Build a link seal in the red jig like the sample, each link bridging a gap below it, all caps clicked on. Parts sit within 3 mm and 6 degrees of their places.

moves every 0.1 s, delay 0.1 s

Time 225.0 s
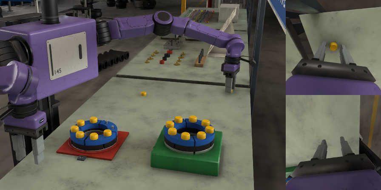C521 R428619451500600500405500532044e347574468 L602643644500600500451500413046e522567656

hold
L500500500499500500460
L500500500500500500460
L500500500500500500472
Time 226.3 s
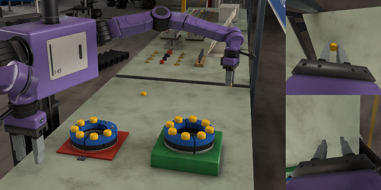C521 R429619451500600500405500532044e347574468 L599632641500600500451500413025e520562660

L456468459
L451477455
L449486452
L448492451
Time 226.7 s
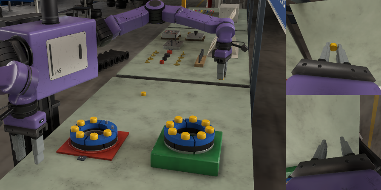C521 R428619451500600500405500532044e347574468 L586622628500600500451500413025e514555668

L447496450
L447498451
L447500450
L447500451
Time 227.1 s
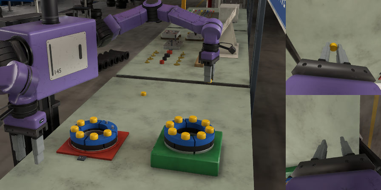C521 R428619451500600500405500532044e347574468 L567620610500600500451500413025e511553672

L447501450
L447501450
L447501450
L447500450
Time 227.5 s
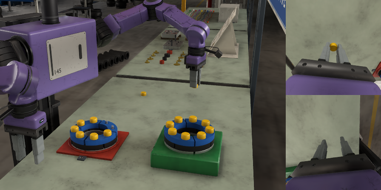C521 R428619451500600500405500532044e347574468 L550620593500600501451501413025e513550667

L447500450
L446501450
L446501450
L446501450
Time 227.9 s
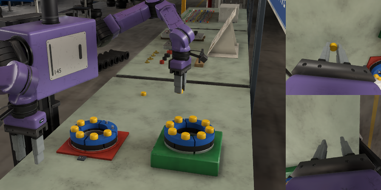C521 R428619451500600500405500532044e347574468 L533620577500600501451501413025e516546657

L446501450
L447501450
L446501450
L446501450
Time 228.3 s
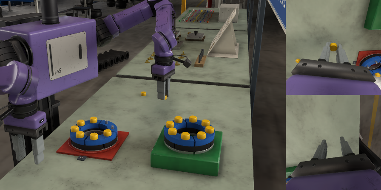C521 R428619451500600500405500532044e347574468 L516620561500600501451501413025e519542641

L446501449
L446501449
L446501449
L446502450
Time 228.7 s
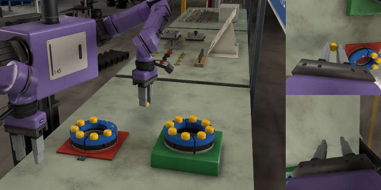C521 R428619451500600500405500532044e347574468 L501620546500600501451501413025e518541627

L446503450
L447505451
L452508455
L459510462
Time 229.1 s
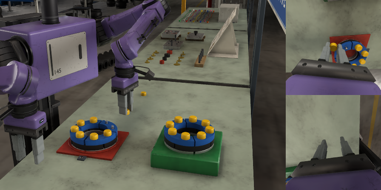C521 R428619450500600500405500532044e347574468 L482622529500600501451501413025e512542603

L472511474
L484511486
L494508495
hold
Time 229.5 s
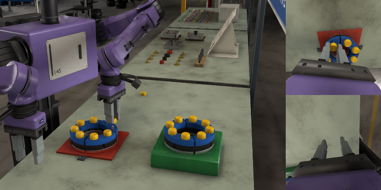C521 R428619450500600500405500532044e347574468 L475625522500600500451500413025e509544595

hold
hold
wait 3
L500503500
L500505499
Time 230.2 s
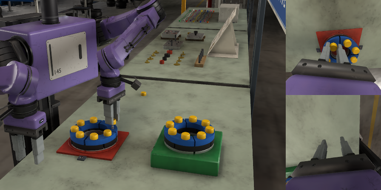C521 R428619450500600500405500532044e347574468 L475625522500600500451500413025e509545595

L500508499
L500509499
L500509500
L500509501
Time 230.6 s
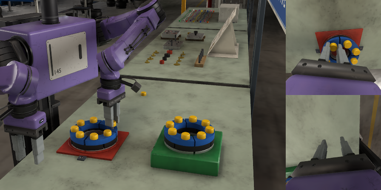C521 R428619450500600500405500532044e347574468 L475628522500600500451500413025e509547594

L500510501
L500513500
L500513499
L500511499
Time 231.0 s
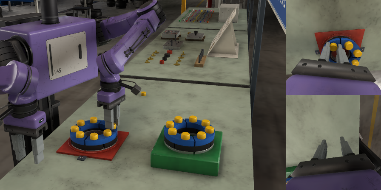C521 R428619451500600500405500532044e347574468 L475630522500600500451500413025e509548594

hold
hold
L500511500500500500500
hold
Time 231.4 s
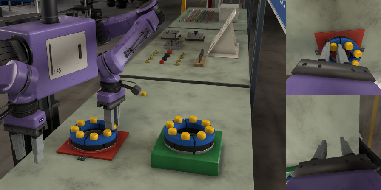C521 R428619451500600500405500532044e347574468 L475630522500600500451500413025e509548593

hold
hold
L500507500
L500504500
L500502500
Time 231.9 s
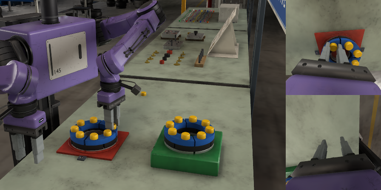C521 R428619451500600500405500532044e347574468 L475630522500600499451500413025e509548594

L500501499500501500510
L500500499
hold
hold
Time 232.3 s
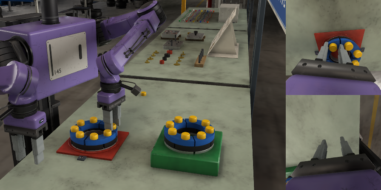C521 R428619450500600500405500532044e347574468 L475630521500600500451500413035e509548594

hold
hold
hold
L500493501
L500485501501500501500
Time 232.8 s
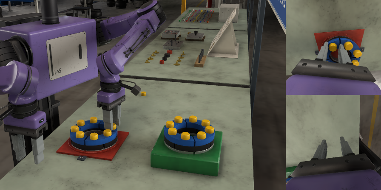C521 R428619450500600500405500532044e347574468 L475630522500600499451500413035e509547594

L500476501
L500471500
L500473500
L500478500
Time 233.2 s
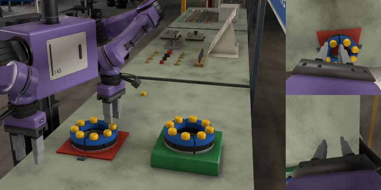C521 R428619451500600500405500532044e347574468 L475623522499600500451500413035e508545595

L500487500
hold
hold
hold
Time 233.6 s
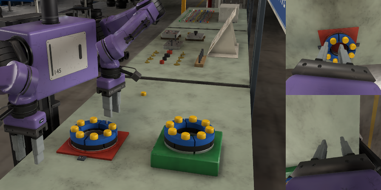C521 R428619450500600500405500532044e347574468 L475618522499600500451500413035e508542596

hold
B496500500
B483500500
L499499501 B467500500
B456500500
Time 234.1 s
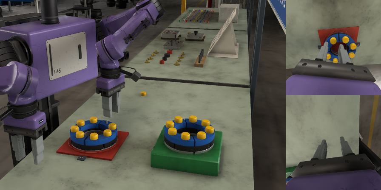C521 R426619452499600500405499531044e342574472 L473619523499600501451500413035e503542600

B455500500
B464500500
B481500500
hold
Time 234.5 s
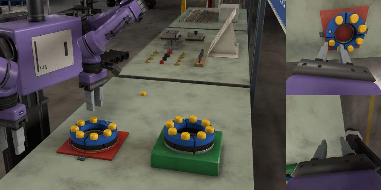C521 R411618462501600499405501531044e331574479 L458617533500600500451500413035e492542607

hold
hold
hold
hold
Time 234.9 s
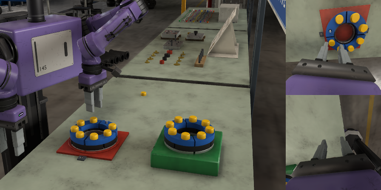C521 R412619461500600500405500531044e330574479 L459618533499600501451500413035e491542608

hold
hold
L505501509500500500511
L509501521
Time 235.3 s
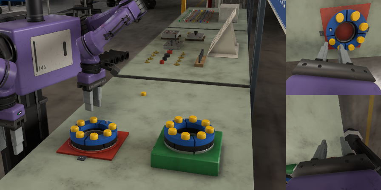C521 R411619462500600500405500531044e330574479 L458618533499600500451500413035e491542608

L515501538
L521501550
L526502558
L528503562
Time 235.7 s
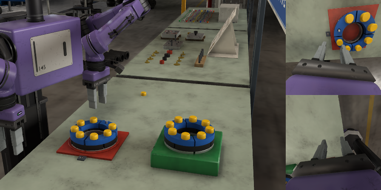C521 R411619462500600500405500531044e330574479 L463618545500600500451500413046e497541622

L527503564
L527503565
L527502565
L528502565
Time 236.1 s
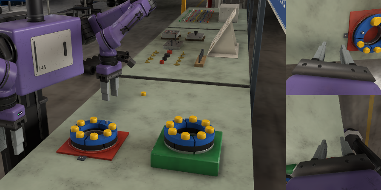C521 R411619462500600500405500531044e330574479 L472619566499600499451499413046e501541645

L528502564
L527503564
L527503564501500499500
L527503565
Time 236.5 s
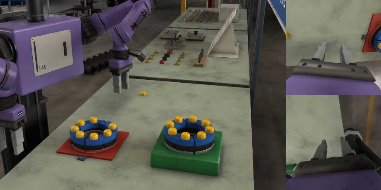C521 R412619462500600500405500531044e330574479 L481620587499600499451499413046e498546670

L527502565
L527502565
L527504564
L527507563
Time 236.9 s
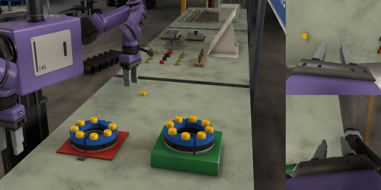C521 R411619462500600500405500531044e330574479 L489621605500600499451499413046e490556689

L525516559
L522526555
L517536544
L512540532
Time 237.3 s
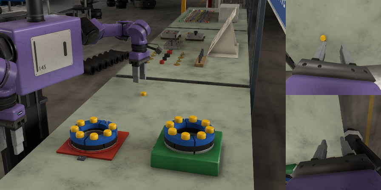C521 R412619462500600500405500531044e330574479 L498626627500600498450498413046e470589706

L507535519
L503525509
L501514504
hold
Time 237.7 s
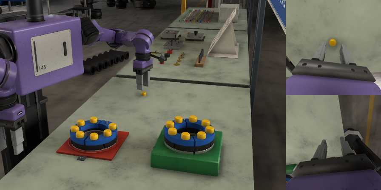C521 R411619462500600500405500531044e330574479 L500636633500600500451500413046e464593708

hold
hold
hold
L501507500
L502513500
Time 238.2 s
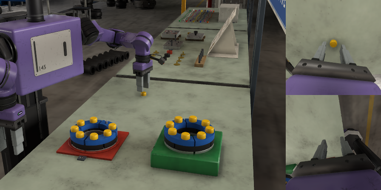C521 R411619462500600500405500531044e330574479 L500638633500600500451500413046e464594708

L502517500
L502514500
L500509500
L500504500
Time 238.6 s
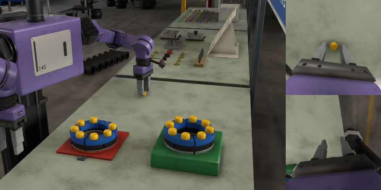C521 R412619462500600500405500531044e330574479 L501643633500600500451500413046e463594708

hold
L500500500500500500460
L500500500500500500460
L500500500500500500466
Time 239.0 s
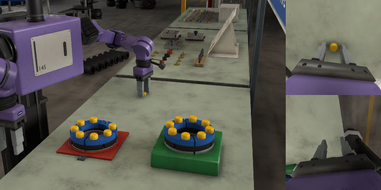C521 R411619462500600500405500531044e330574479 L501643633500600500451500413034e463595708

hold
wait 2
L500491499
L500481498
L497465491
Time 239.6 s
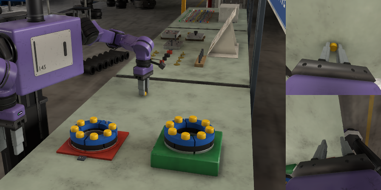C521 R411619462500600500405500531044e330574479 L501642633500600500451500413025e463594708

L494456481
L489454466
L486460453
L483469444e556410466
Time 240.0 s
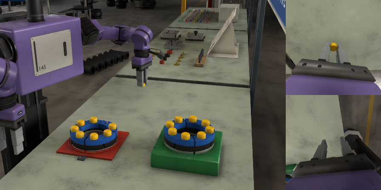C521 R411619462500600500405500531044e330574479 L498627624501600501450501413025e476583704

L481478439e549397453
L478487434e542407438
L476493431e536427428
L476497430e530447424
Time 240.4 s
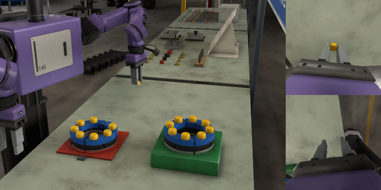C521 R411619462500600500405500531044e330574479 L492621604501600502451502413025e492551685

L476499430
L476500430
L476500430
L476501430498500501500
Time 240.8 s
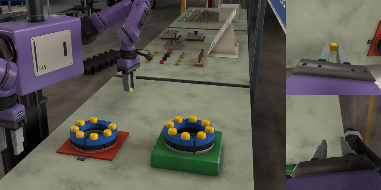C521 R412619462500600500405500531044e330574479 L486620584501600502451502413025e498541666

L477501430
L477501431498500501500
L478502431
L477503431
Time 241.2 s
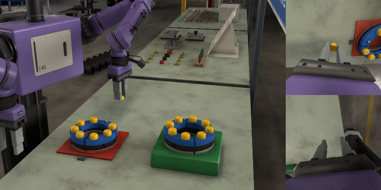C521 R412619462500600500405500531044e330574479 L478621559500600501451501413025e500539635

L478504432
L479506437
L482509445
L488512461
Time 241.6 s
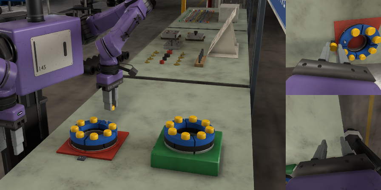C521 R411619462500600500405500531044e330574479 L471622538500600501451501413025e494542614

L494512477
L498509490
hold
hold
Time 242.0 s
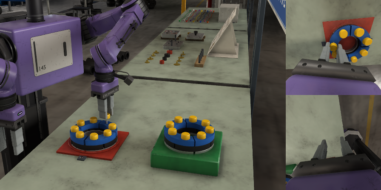C521 R411619462500600500405500531044e330574479 L469625532500600500451500413025e493544609

hold
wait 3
L501502500
L502505499
L502508499
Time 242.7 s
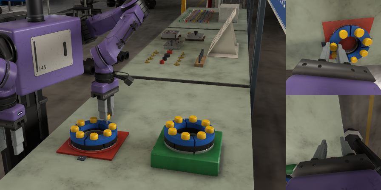C521 R411619462500600500405500531044e330574479 L469626532500600500451500413025e493545608

L501509500
L500509500
L499509501
L500511500
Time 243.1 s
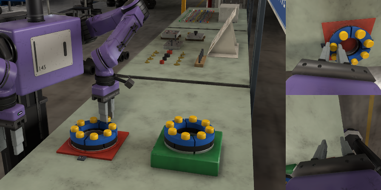C521 R411619462500600500405500531044e330574479 L469628532500600500451500413025e493546608

L501513500
L501513499
L501511500
hold
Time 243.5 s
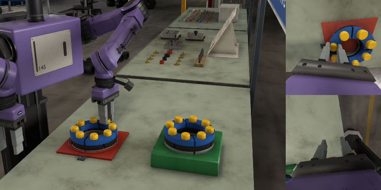C521 R411619462500600500405500531044e330574479 L469630532500600500451500413025e493547607

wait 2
L501507500
L501503500
L501502500
L501500500501500500510
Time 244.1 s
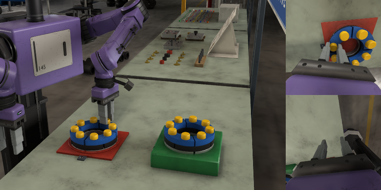C521 R411619462500600500405500531044e330574479 L469630532500600499451500413025e493547608

hold
L501500500500500500500
L500499500
L500499500
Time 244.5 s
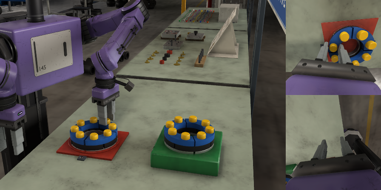C521 R412619462500600500405500531044e330574479 L470630532500600500451500413035e493547607

hold
hold
hold
L500489500
L500476501
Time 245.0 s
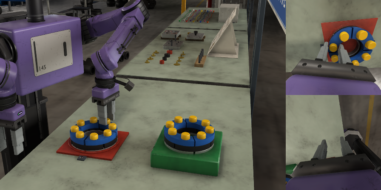C521 R412619462500600500405500531044e330574479 L470630532500600500451500413035e493547608

L500458500
L501447502500500500540
L506441511500500500540
L512444523501500500540
